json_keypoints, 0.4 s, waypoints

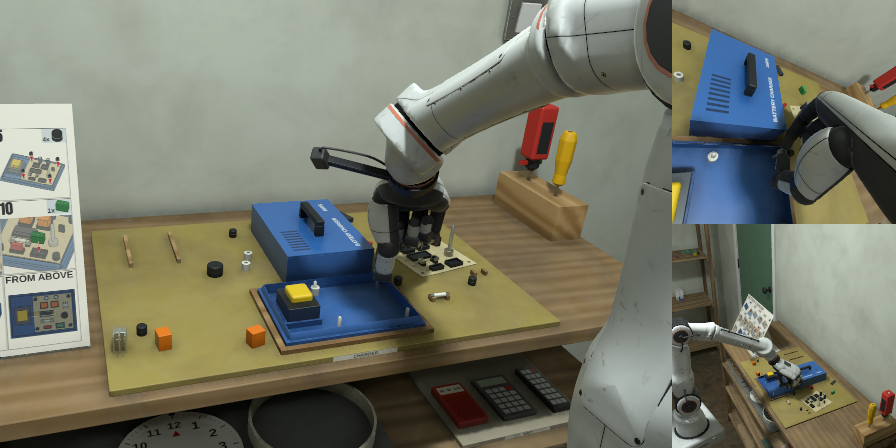R 555 -159 856, -1 1 -100, 76 -65 -1, 0, tips 25 52 154, 26 80 156, 9 64 89, -15 61 80, -31 59 72. Base. Camera -108 389 1310, 75 -52 -41, -53 -84 9
{"arm": {"points": [557.1, -160.1, 976.0, 547.9, -152.8, 856.2, 563.1, -165.8, 855.9], "thumb": [24.6, 51.7, 153.5], "index": [26.3, 80.1, 156.1], "middle": [9.2, 64.2, 88.9], "ring": [-14.7, 60.8, 79.5], "little": [-31.0, 59.4, 72.4]}, "base": [0.0, 0.0, 0.000]}

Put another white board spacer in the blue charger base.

{"arm": {"points": [557.2, -160.1, 966.0, 547.7, -152.6, 846.2, 563.3, -166.0, 845.9], "thumb": [26.6, 57.7, 151.5], "index": [27.0, 75.6, 154.0], "middle": [9.3, 63.4, 89.5], "ring": [-15.0, 61.3, 79.1], "little": [-30.1, 58.7, 72.5]}}
